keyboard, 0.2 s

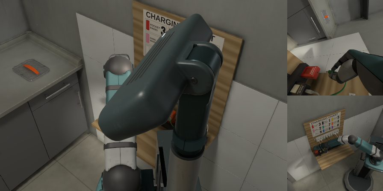R -98 956 1184, 38 85 37, -58 -9 81, 0, tips 16 36 123, 16 56 125, 7 45 63. Base. Camera 1989, 0 67 74, 100 0 0

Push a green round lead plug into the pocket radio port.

> d2 f21 w9
